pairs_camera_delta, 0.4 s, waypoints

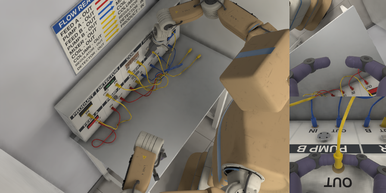R 36 -228 1544, -18 28 94, -65 68 -33, 7, tips 0 -11 128, 0 12 129. L 23 263 1187, 4 38 93, -94 32 -10, 22, tips 0 20 130, 0 -19 131. Base. Camera 1390, -9 -50 -86

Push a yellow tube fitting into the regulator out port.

R: position x=-8 y=-7 z=+0 rotation rx=+0.0 ry=-0.1 rz=+0.2 grip=-7 thumb thumb_x=+0 thumb_y=+15 thumb_z=-9 index index_x=+0 index_y=-28 index_z=-25 | L: position x=+0 y=+0 z=+0 grip=+1 thumb thumb_x=+0 thumb_y=+1 thumb_z=+0 index index_x=+0 index_y=+0 index_z=+0 | base forward=+0 left=+0 turn_left=+0.0
